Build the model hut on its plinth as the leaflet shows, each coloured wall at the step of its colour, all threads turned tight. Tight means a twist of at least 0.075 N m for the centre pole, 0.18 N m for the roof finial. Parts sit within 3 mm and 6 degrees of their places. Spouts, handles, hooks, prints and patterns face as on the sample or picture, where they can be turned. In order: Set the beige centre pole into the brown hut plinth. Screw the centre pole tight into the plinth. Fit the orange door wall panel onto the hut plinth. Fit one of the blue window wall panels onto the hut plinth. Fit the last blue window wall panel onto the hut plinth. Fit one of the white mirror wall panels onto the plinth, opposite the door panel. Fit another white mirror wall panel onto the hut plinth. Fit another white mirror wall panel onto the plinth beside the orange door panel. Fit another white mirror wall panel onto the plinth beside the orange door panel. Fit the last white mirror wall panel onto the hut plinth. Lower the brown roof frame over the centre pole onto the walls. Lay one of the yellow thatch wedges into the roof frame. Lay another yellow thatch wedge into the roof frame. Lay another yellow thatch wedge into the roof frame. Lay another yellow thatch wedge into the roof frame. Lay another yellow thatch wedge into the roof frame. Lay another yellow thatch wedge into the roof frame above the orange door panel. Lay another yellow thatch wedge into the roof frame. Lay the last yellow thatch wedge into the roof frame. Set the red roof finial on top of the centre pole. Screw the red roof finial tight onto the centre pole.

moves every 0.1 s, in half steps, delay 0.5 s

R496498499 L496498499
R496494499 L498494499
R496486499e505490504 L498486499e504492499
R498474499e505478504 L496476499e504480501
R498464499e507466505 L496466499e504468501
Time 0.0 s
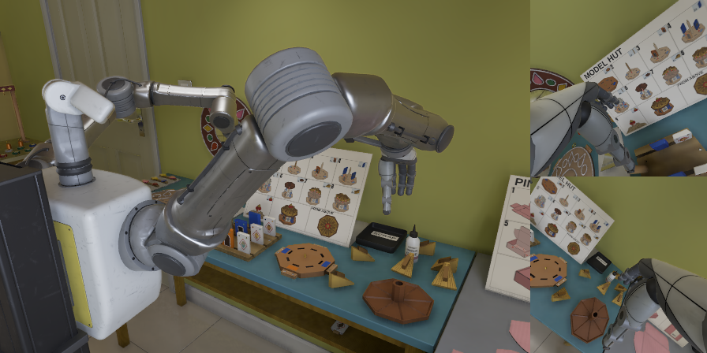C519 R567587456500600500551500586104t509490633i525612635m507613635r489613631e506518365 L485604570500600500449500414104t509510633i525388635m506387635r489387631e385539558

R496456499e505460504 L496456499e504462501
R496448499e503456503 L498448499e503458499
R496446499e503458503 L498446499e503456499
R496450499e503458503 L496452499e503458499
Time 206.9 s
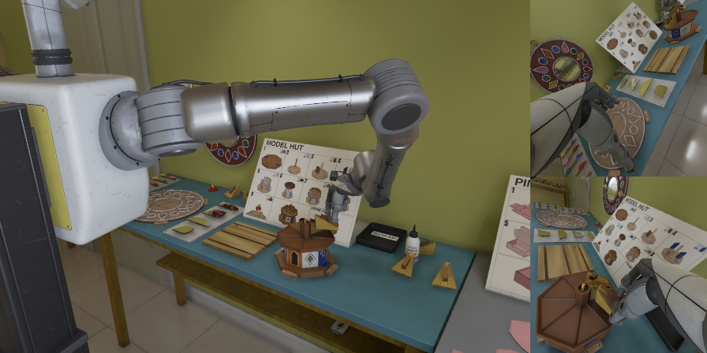C519 R543627515471596498492500600000t518539622i519562624m507548571r489546563e554525425 L374606585500600500409500459104t509510633i525388635m506387635r489387631e289504538

R498506499
hold
hold
Rt500503499i500497499
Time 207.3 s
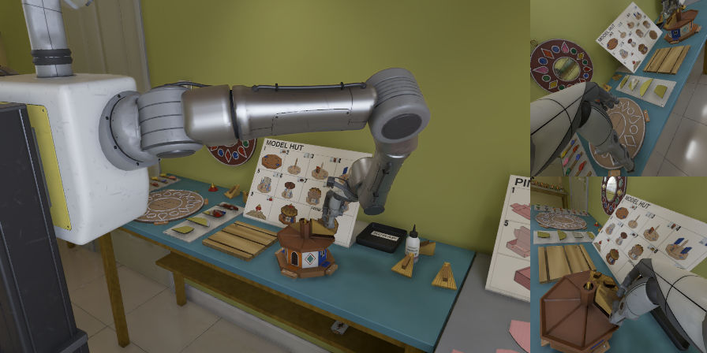C519 R541632515469595499493499600000t518539622i519562624m507548571r489546563e554529423 L374606585500600500409500459104t509510633i525388635m506387635r489387631e289504538

Rt500501500i500499500
Rt500499500i500501500
hold
Rt500499500
Rt500499500i500501500
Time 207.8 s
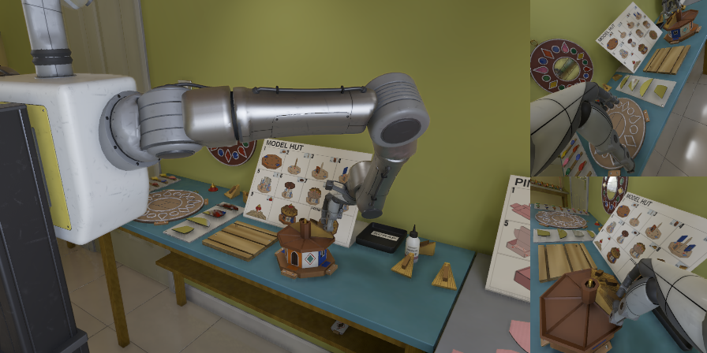C519 R540633515469595499494499600000t518539622i519562624m507548571r489546563e554531423 L374606585500600500409500459104t509510633i525388635m506387635r489387631e289504538

Rt500497500i500503500
Rt499495500i499506500m500500503r500499502
Rm500499506r500499505
Rm500500506r500499506
Rm500500505r500499505
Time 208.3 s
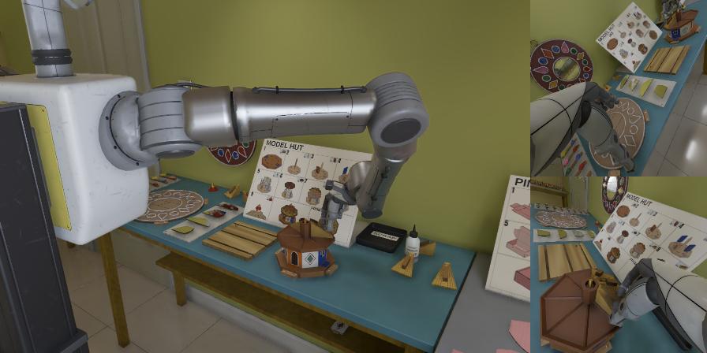C519 R540633515469595499494499600002t517538623i519564624m507548571r489546563e554531423 L374606585500600500409500459104t509510633i525388635m506387635r489387631e289504538

Rr500499503
Rm499500502
Rr500500501
R501496498m500500501
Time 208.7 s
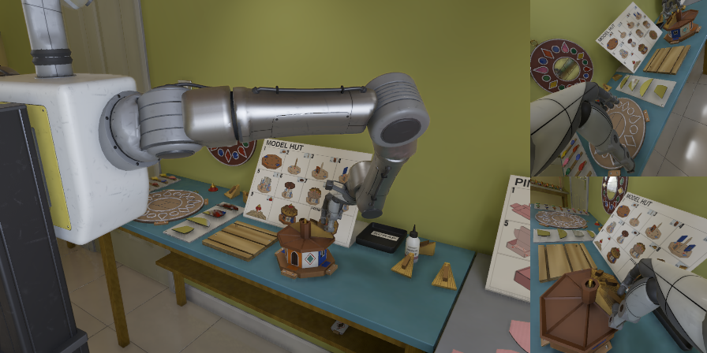C519 R540633515469595499494499600009t517533623i518570624m507547575r489544566e554531423 L374606585500600500409500459104t509510633i525388635m506387635r489387631e289504538

R503484499m500500501
R512472496501498498500
R534480487501488485500
R560500475503478474500
R576522466507470464500
R587534459509464458500
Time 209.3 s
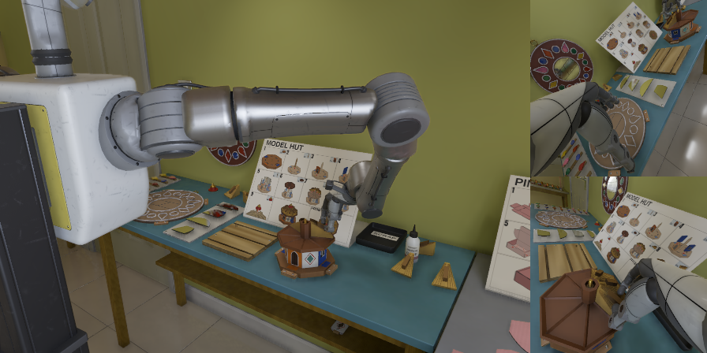C519 R540633515469595499494499600010t517532623i518570624m506547579r489543571e554531423 L374606585500600500409500459104t509510633i525388635m506387635r489387631e289504538

R590538456511462457500
R589538453515464459500
R589538453519464460500
R589538453521464461500
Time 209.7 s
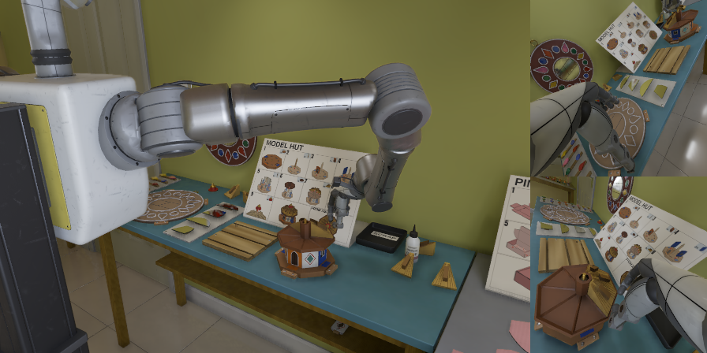C519 R548630512479598498485499599010t517532623i518570624m507547580r489544571e554527422 L374606585500600500409500459104t509510633i525388635m506387635r489387631e289504538

R584538456521466465500
R574534461520470469500
R555526471517478476500
R537516481512484485500
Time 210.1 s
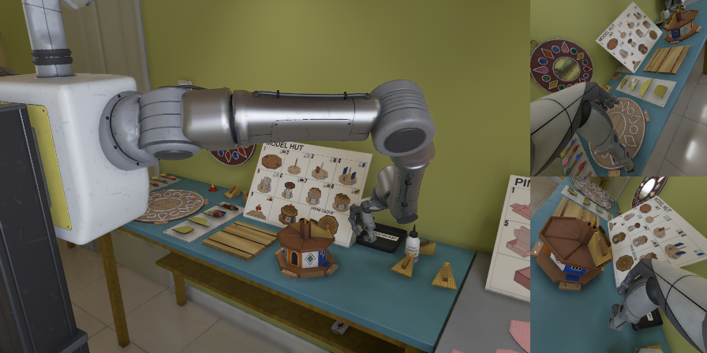C519 R569638504509599505459499591010t517532623i518570624m507547580r489544571e554535416 L374606585500600500409500459104t509510633i525388635m506387635r489387631e289504538

R517506489505492491500
R503500497
Ri500499499
hold
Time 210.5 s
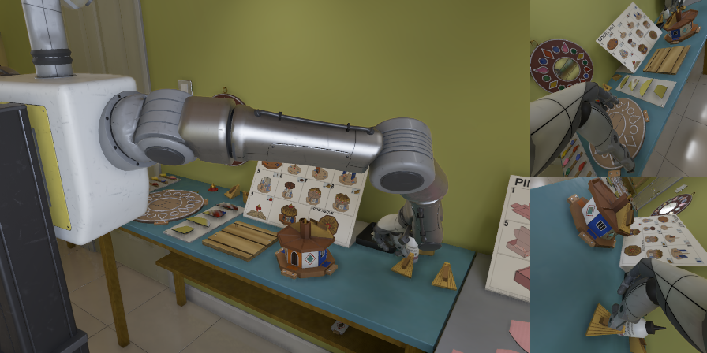C519 R588646496530592525437499578010t517532623i518570624m507547580r489544571e553549407 L374606585500600500409500459104t509510633i525388635m506387635r489387631e289504538

hold
hold
R503512503502500501500
R508526507
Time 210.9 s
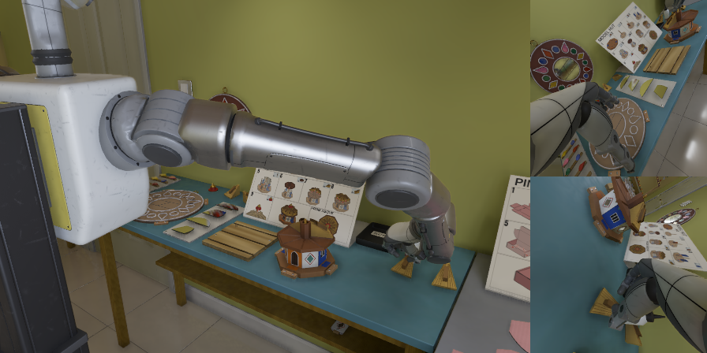C519 R593649493534588532431500573010t517532623i518570624m507547580r489544571e552554405 L374606585500600500409500459104t509510633i525388635m506387635r489387631e289504538

R510528508
R508522507
R503512503
hold
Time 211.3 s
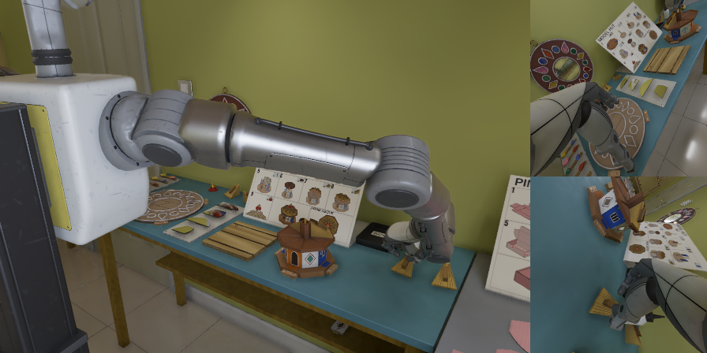C519 R593649494534588532431500573010t517532623i518570623m507547580r489544571e552554405 L374606585500600500409500459104t509510633i525388635m506387635r489387631e289504538

hold
hold
Rt500503499i500499500
Rt501506500i501495501
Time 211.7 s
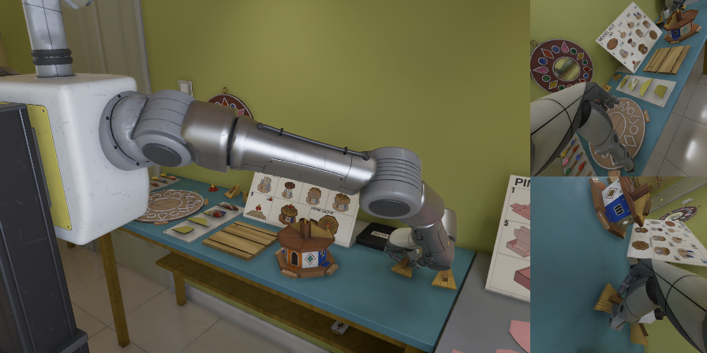C519 R595655496534588533431499573010t517532623i518570623m507547580r489544571e550560410 L374606585500600500409500459104t509510633i525388635m506387635r489387631e289504538

Ri501495500
Rt501505500i501495500
Rt501505500i500494500
Rt501505500i500495500
Rt500502499i500498499
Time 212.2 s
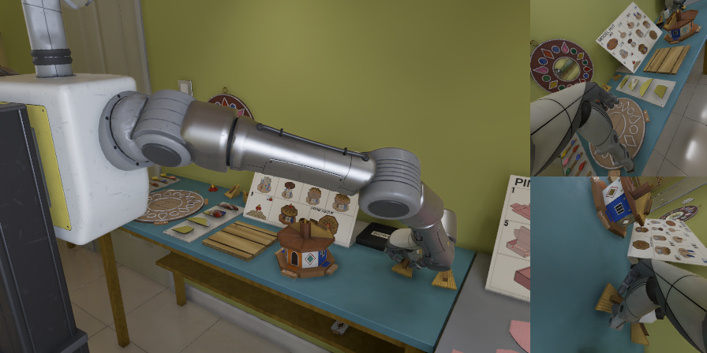C519 R595655495534588533431499573009t517533622i518570623m507547580r489544571e550560410 L374606585500600500409500459104t509510633i525388635m506387635r489387631e289504538

Rt500505497i501495496m500500498r500500499
Rt501508496i502492495m500500496r500500497
Rt501509497
Rt500508497m500500497r500500497
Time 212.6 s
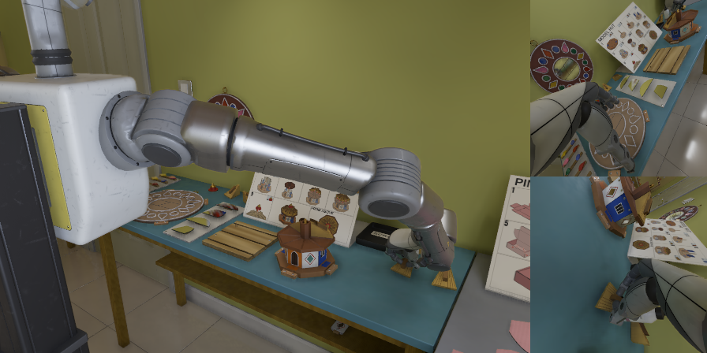C519 R595655496534588533431499573000t518539623i519564624m507547580r489544571e550560410 L374606585500600500409500459104t509510633i525388635m506387635r489387631e289504538

Rt501508498m500500497r500500497
R498494499t500508497m500500497r500500497
R498482499t500508497m500500497r500500497
R499464497t501508497m500500497r500501497
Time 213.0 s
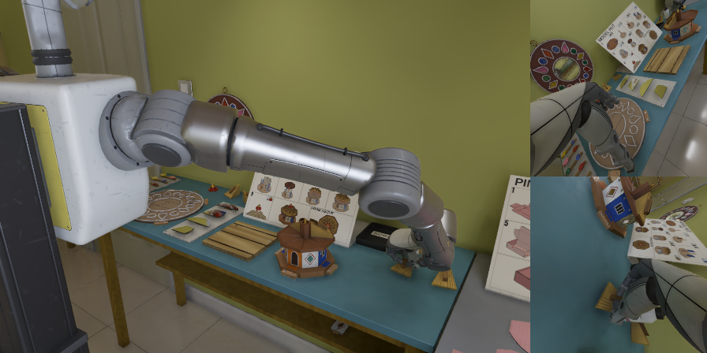C519 R595655496534588533431499573000t518540622i519563623m507547578r489544570e550560410 L374606585500600500409500459104t509510633i525388635m506387635r489387631e289504538

R499442497
R498428499t501508497m500500497r500501497
R498420499
R494418500500502500500e508436484
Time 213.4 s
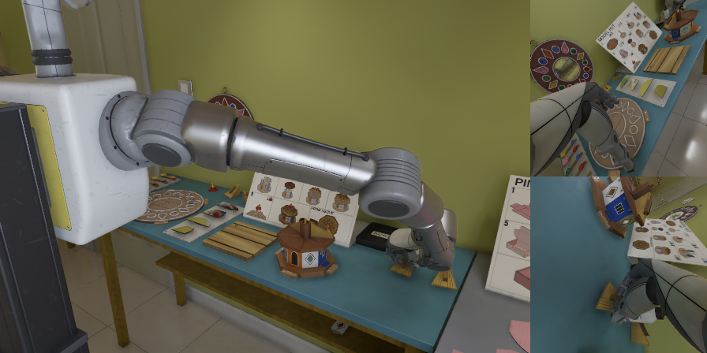C519 R595654496534588533431499573000t518541622i520563623m507547574r489544566e550560410 L374606585500600500409500459104t509510633i525388635m506387635r489387631e289504538

R469422508500514500500t501508497m500501498r500502499e505430474
R441426521500528500500
R414440531500538500500
R398456536501546503500
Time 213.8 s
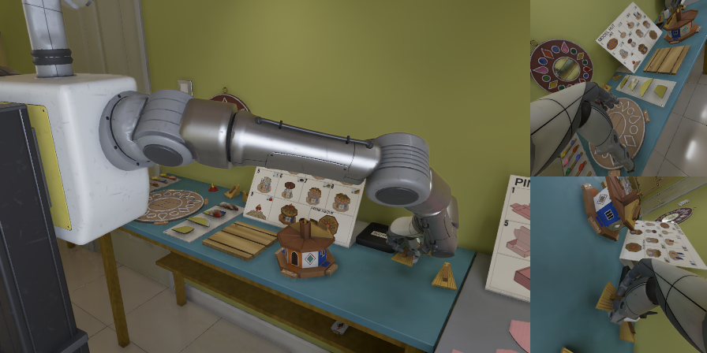C519 R595646496534588533432500573000t518541622i520563623m507547571r489545563e552551406 L374606585500600500409500459104t509510633i525388635m506387635r489387631e289504538

R392462540502548501500
R392462540502550501500
R392464540502550501500e504462561
R393466536500550500500e504482572
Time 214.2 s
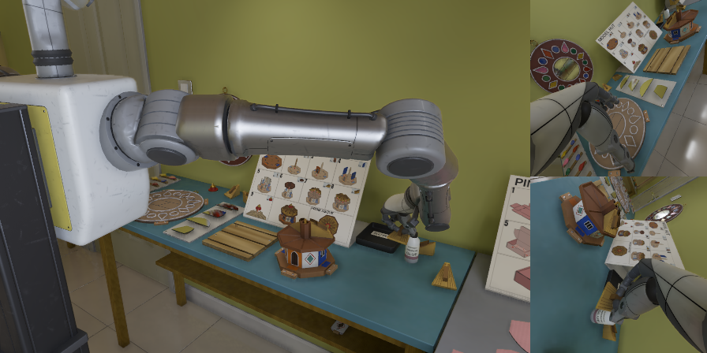C519 R591629497537588530437500578000t518541622i520563623m507548568r489546560e553536400 L374606585500600500409500459104t509510633i525388635m506387635r489387631e289504538

R395468537498550499500e504496589
R395470537498552499500
R392474540498552499500
R392480540498552499500e479516648
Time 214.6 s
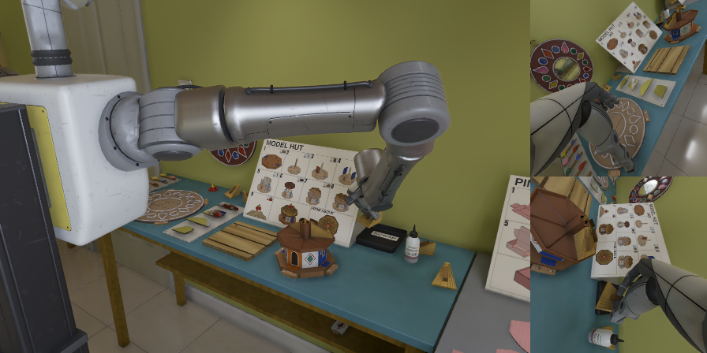C519 R571620504544588516467499594000t518541622i520563623m507548567r489547560e553523403 L374606585500600500409500459104t509510633i525388635m506387635r489387631e289504538

R391488542498554499500
R392498540498552499500
R407520534498544499500e446542638
R427546527498534499500
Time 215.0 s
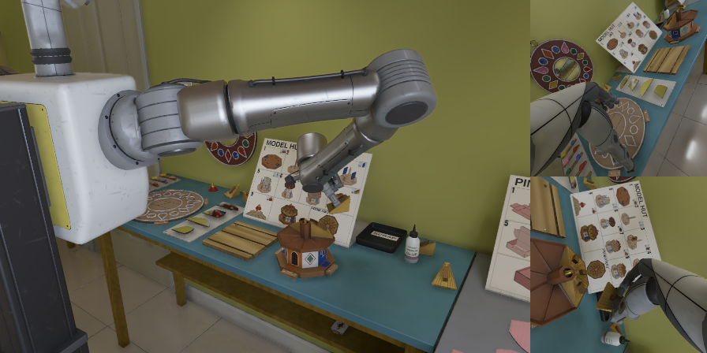C519 R545612513546588497509499600000t518541622i520563623m507548567r489547560e554521420 L374606585500600500409500459104t509510633i525388635m506387635r489387631e289504538

R459562515498520499500
R486566503
R499558497
R501542496e493526508
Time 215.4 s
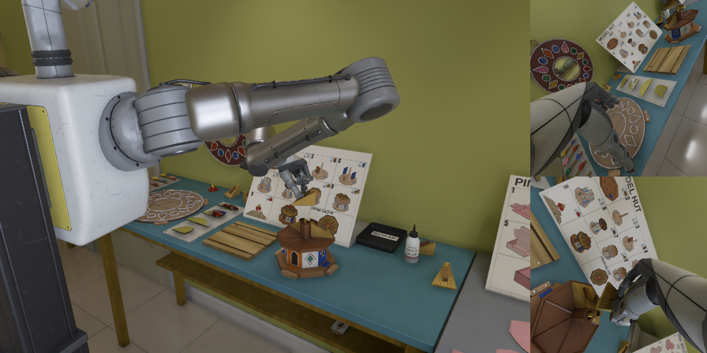C519 R522609520541588479547500589000t518541622i520563623m507548567r489547560e547526451 L374606585500600500409500459104t509510633i525388635m506387635r489387631e289505537

R499522497
hold
hold
hold
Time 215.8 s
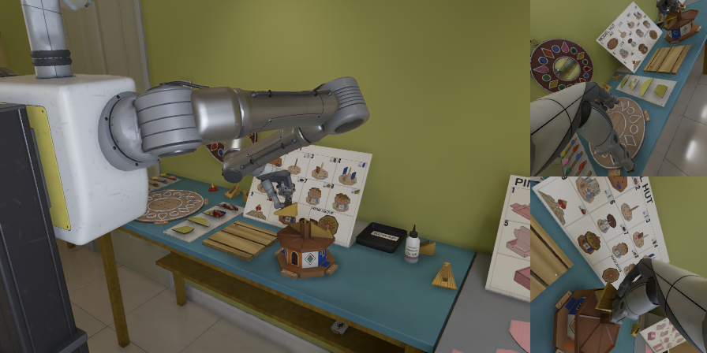C519 R512621524538588471561500580000t518541622i520563623m507548567r489547560e540537466 L373606585500600500409500459104t509510633i525388635m506387635r489387631e289505537

hold
hold
R503498497
hold
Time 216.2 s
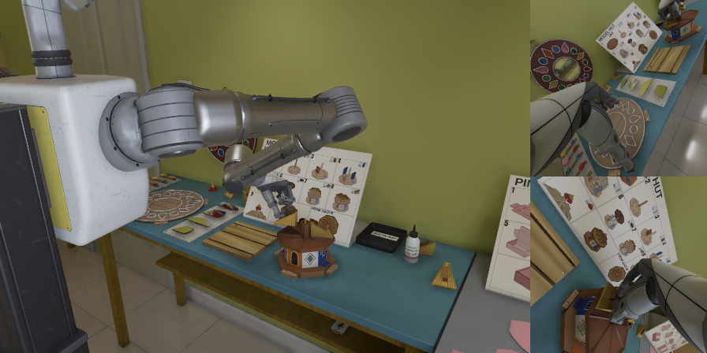C519 R512627524538588471560500580000t518541622i520563623m507548567r489547560e539541467 L373606585500600500409500459104t509510633i525388635m506387635r489387631e289505537

hold
hold
R500500494501502498500
R501502492502504494500
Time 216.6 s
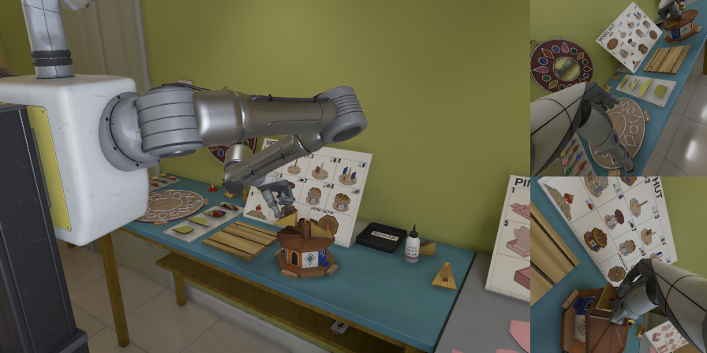C519 R512627524538588471560500580000t518541622i520563623m507548567r489547560e539541467 L373606585500600500409500459104t509510633i525388635m506387635r489387631e289505537

R502506490503504492500
R502508488503504492500
R509516486
R516524485
R513524488
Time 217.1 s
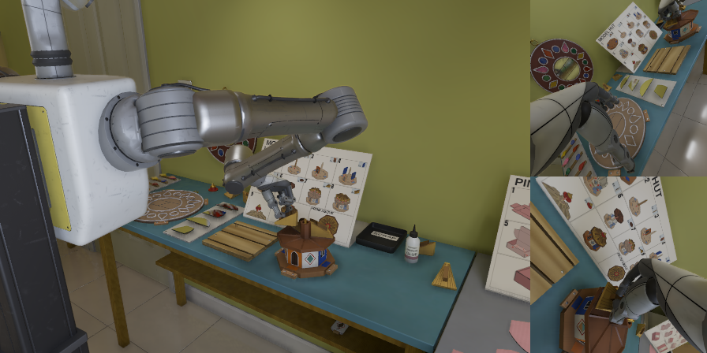C519 R512627523539588471561499579000t518541622i520563623m507548567r489547560e539541467 L373606585500600500409500459104t509510633i525388635m506387635r489387631e289505537

R505520491
R501508496500500500500
hold
R501500498
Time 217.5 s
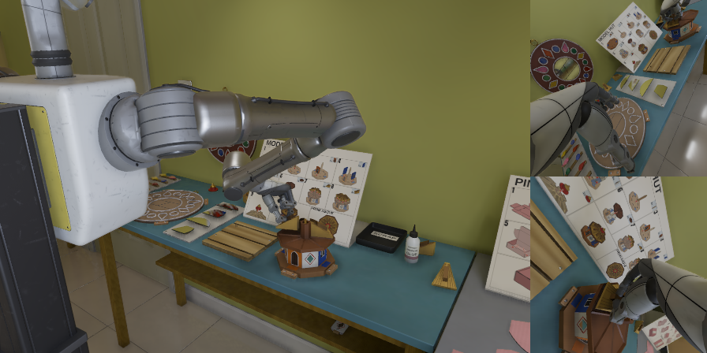C519 R513629521541586471563496578000t518541622i520563623m507548567r489547560e538543467 L373606585500600500409500459104t509510633i525388635m506387635r489387631e289505537

hold
Rt501506498i500494498
Rt500502499i500498499
Rt500499500i501500500
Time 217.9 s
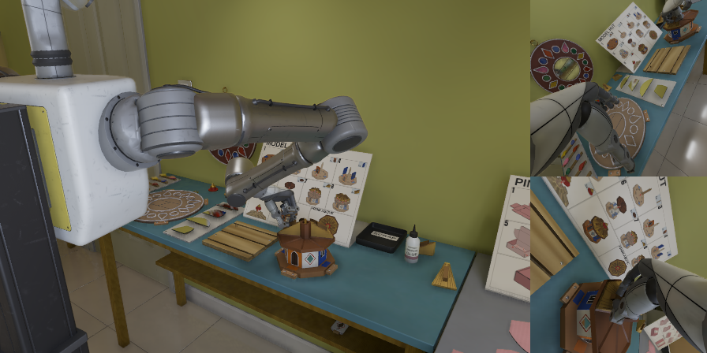C519 R515633520542586471563496578000t518541622i520563623m507548567r489547560e539546466 L373606585500600500409500459104t509510633i525388635m506387635r489387631e289505537

Ri501501500
Rt500499500i500501500
Ri500501500
Rt499497500i499503500
Rt499494500i499506500m500499504r500499503
Ri498507500m500498507r500497506
Ri499504500m500498508r500497507
Ri499501501m500500507r500498507
Rm500501506r500499506
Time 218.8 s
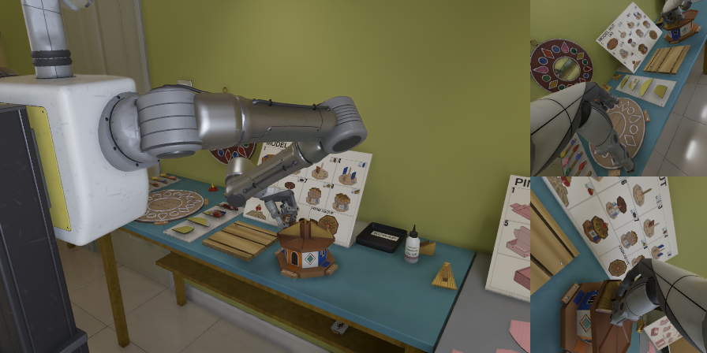C519 R515633520541586471563496578002t518538622i520565623m507548567r489547560e539546466 L373606585500600500409500459104t509510633i525388635m506387635r489387631e289505537

R499498497t500501500r500500503
R495486502t500504499i500496498m500501500r500501500
R494468504t500499500i500498500m500500501r500501500e496478511
R509450499503506503500m500500501r500500501
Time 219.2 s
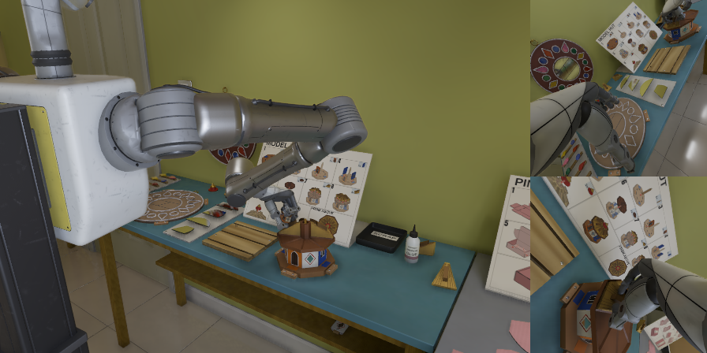C519 R515634520542586471563496578009t517533622i518571623m507546575r489544567e539546466 L373606585500600500409500459104t509510633i525388635m506387635r489387631e289505537

R533444486507516509500
R567450469514526516500
R593464455517534519500e548464402
R606486449521538518500e543474392
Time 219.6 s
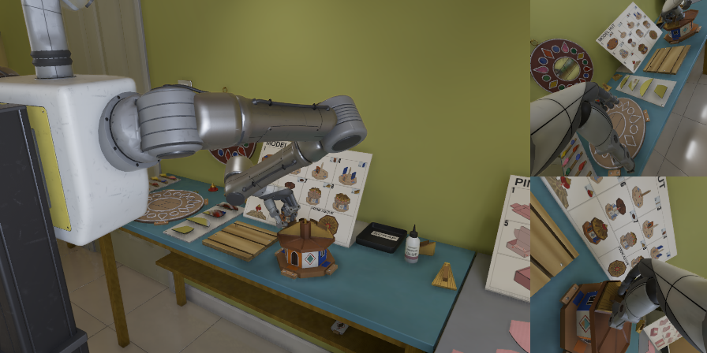C519 R515632520542586471563496578008t517534622i518570623m507547579r489543571e539546466 L373606585500600500409500459104t509510633i525388635m506387635r489387631e289505537

R607502451524538517500e534486400
R605516451524538515500e525496401
R603524450525538513500e518504409
R601530449526538511500e512506415
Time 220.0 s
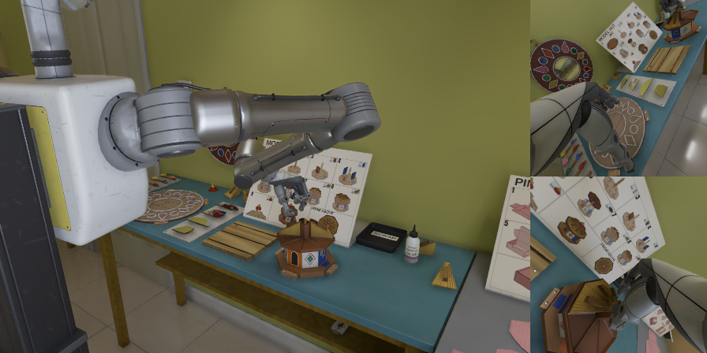C519 R524621517530591472573496568010t517532622i518569624m507547580r489543572e544538458 L373606585500600500409500459104t509510633i525388635m506387635r489387631e289505537

R599532449526536509500e507510426
R599534449527536508500e504512431
R599534450528536504500e501516439
R597536450529536502500e498516446
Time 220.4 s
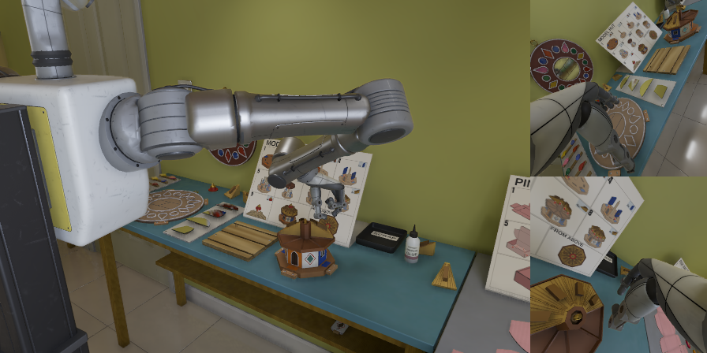C519 R546623507511598483590497543010t517532622i518569624m507547580r489543572e552534435 L374606585500600500409500459104t509510633i525388635m506387635r489387631e289505537

R595536449529536502500e497518454
R595534449530538500500e496522463
R594536451529538498500e496528471
R592536452527536495500e496532482
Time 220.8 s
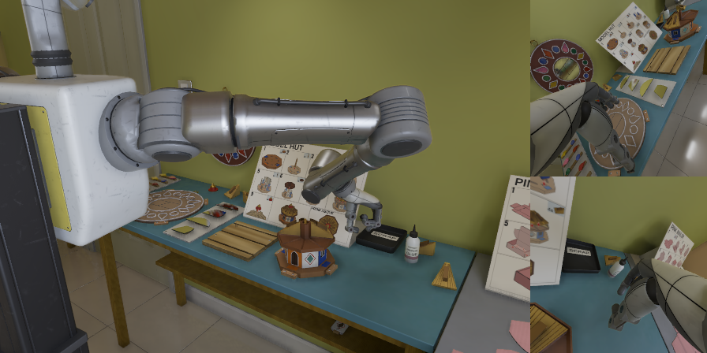C519 R564630499502600498598499520010t517532622i518569624m507547580r489543572e554535418 L374606585500600500409500459104t509510633i525388635m506387635r489387631e289505537

R590538452528536493500e495538485
R584534456527534491500
R576530461522532491500e490556486
R554522473515524493500e490556488
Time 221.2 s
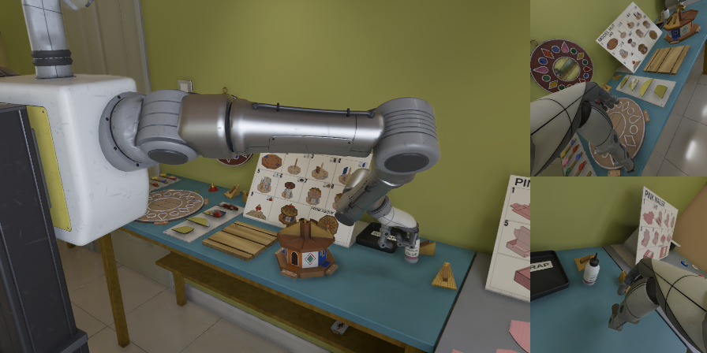C519 R588638488503598521599500488010t517532622i518569624m507547580r489543572e554539407 L374606585500600500409500459104t509510633i525388635m506387635r489387631e289505537

R535516481511516493500e489550490
R516506491
hold
hold
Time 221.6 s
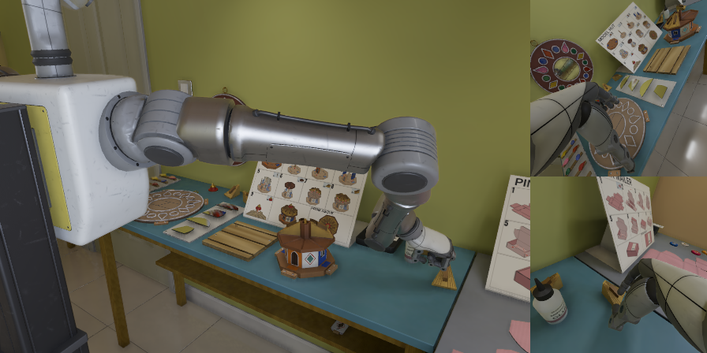C519 R606645480513593536594500466010t517532622i518569624m507547580r489543572e553546403 L374606585500600500409500459104t509510633i525388635m506387635r489387631e289504538

hold
hold
hold
R496498501
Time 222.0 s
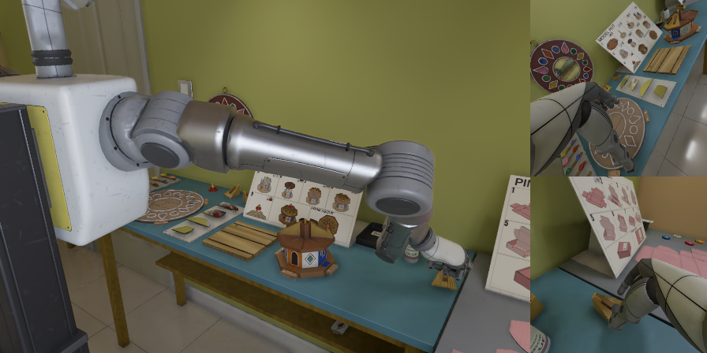C519 R615649476521589542589500454010t517532622i518569624m507547580r489543572e551554400 L374606585500600500409500459104t509510633i525388635m506387635r489387631e289504538

hold
hold
hold
R501506504502502501500
R504516508
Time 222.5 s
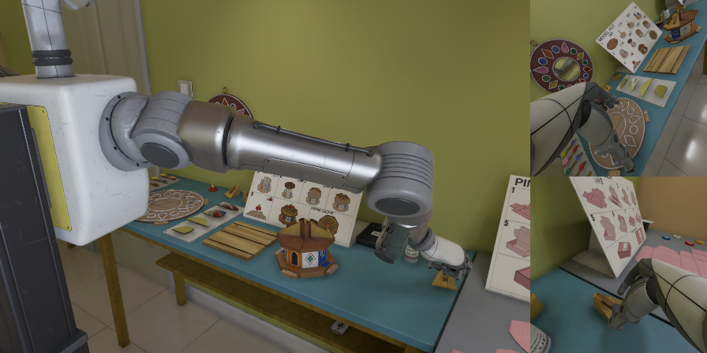C519 R615649476521589541589500454010t517532622i518569624m507547580r489543572e551555400 L374606585500600500409500459104t509510633i525388635m506387635r489387631e289504538

R505520508e493536512
R503520510501500498500e492538510
R504516506e492532510
R502512505e494524511
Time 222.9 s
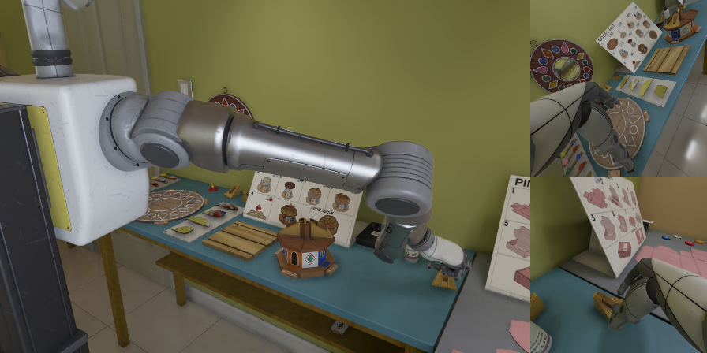C519 R615649476521588541589500454010t517532622i518569624m507547580r489543572e551555400 L374606585500600500409500459104t509510633i525388635m506387635r489387631e289504538

Re497514508
hold
hold
hold
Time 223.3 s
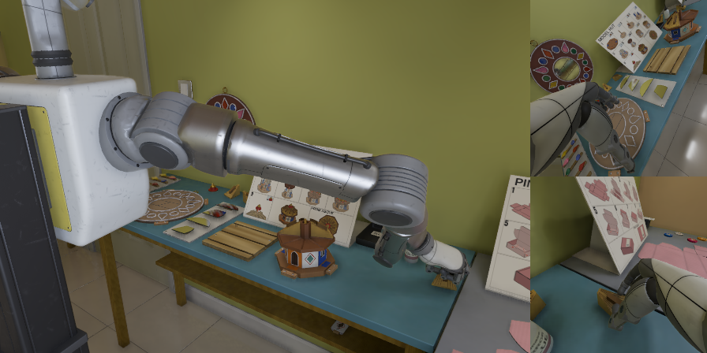C519 R616654479522588542589500454010t517532622i518569624m507547580r489543572e550561402 L374606585500600500409500459104t509510633i525388635m506387635r489387631e289505537

Rt500503500i500496500
Rt501504500i501495500
Ri501495500
Rt501504501i501495500
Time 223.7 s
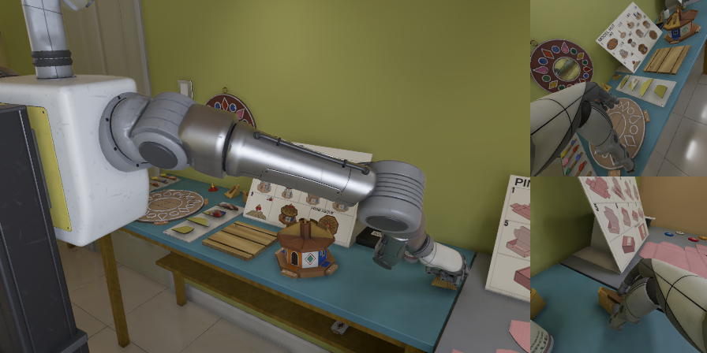C519 R616655479522588542589500454010t517532622i518569624m507547580r489543572e549563403 L374606585500600500409500459104t509510633i525388635m506387635r489387631e289505537

Rt500504501i500495500
Rt501504500i500495500
Rt500502499i500498499
Rt500505498i501495497m500500499r500500498
Rt501508497i502492496m500500496r500500497
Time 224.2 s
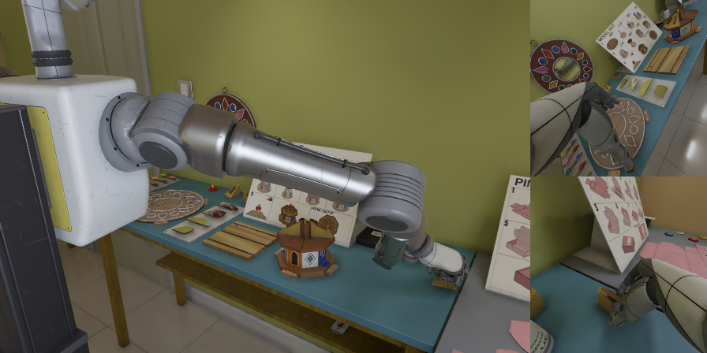C519 R616655479522588542589500454004t517535622i519565624m507547580r489543572e549563403 L374606585500600500409500459104t509510633i525388635m506387635r489387631e289505537

Rt501509497i502491496r500500497
Rt500509497m500500496r500500497
Rt501509497m500500497r500500497
Rt501509497m500500497r500500497
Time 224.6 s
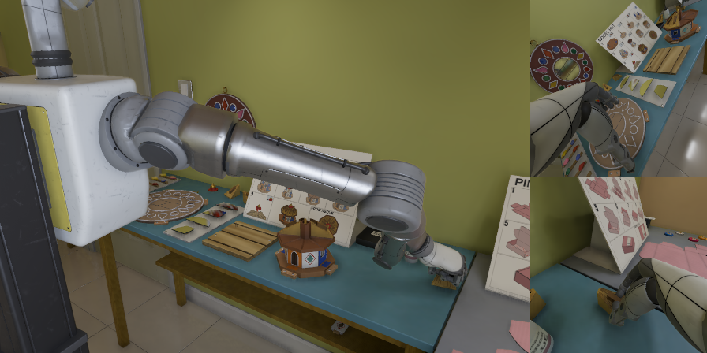C519 R616655479522588542589500454000t518538623i519562625m507547580r489543572e549563403 L374606585500600500409500459104t509510633i525388635m506387635r489387631e289505537

Rt501509497m500500497r500500497
R498490499e497506497
R496476499t501509497m500500497r500501497e498502489
R480466503500490500500e500488477
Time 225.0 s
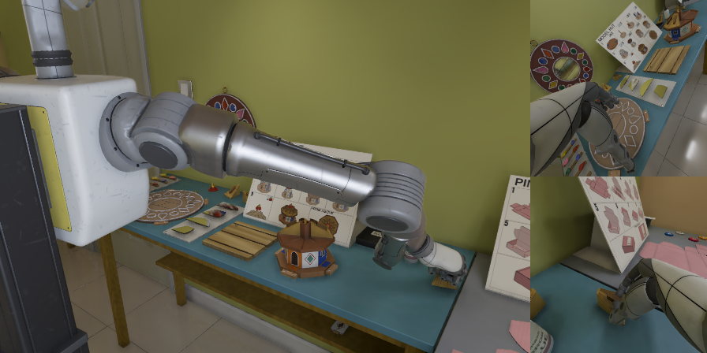C519 R616655479522588542589500454000t518539622i520561624m507547576r489544568e549563403 L374606585500600500409500459104t509510633i525388635m506387635r489387631e289505537

R453462513500474500500t501509497m500501497r500501498
R429460521500460500500
R412456526500452500500t501509497m500501498r500501498
R405454527500448500500
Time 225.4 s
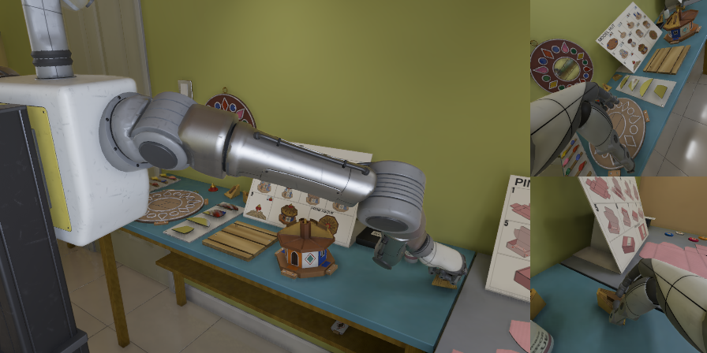C519 R616654479522588542589500454000t518539622i520561624m507547572r489544564e549564402 L374606585500600500409500459104t509510633i525388635m506387635r489387631e289505537

R403452529499448502500e501450467
R403454529499446502500e502448475
R402452531501446503500e501452479
R402454531501446503500e500460483
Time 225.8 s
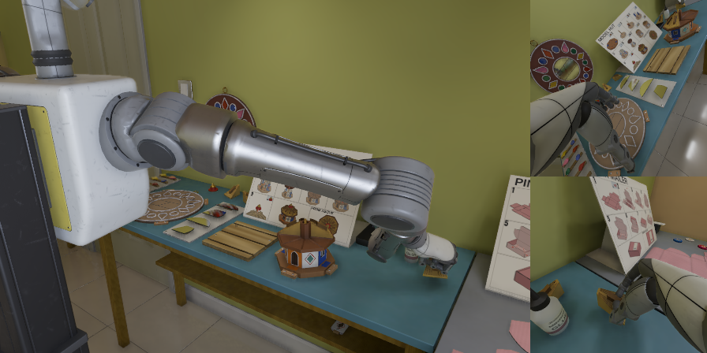C519 R607647482515588545595500469000t518539622i520561624m507548569r489545562e549559395 L374606585500600500409500459104t509510633i525388635m506387635r489387631e289504538

R404452531501446503500e501464492
R404452531499446502500e503464499
R404452531499446502500e503464503
R402454531501446503500e505464510
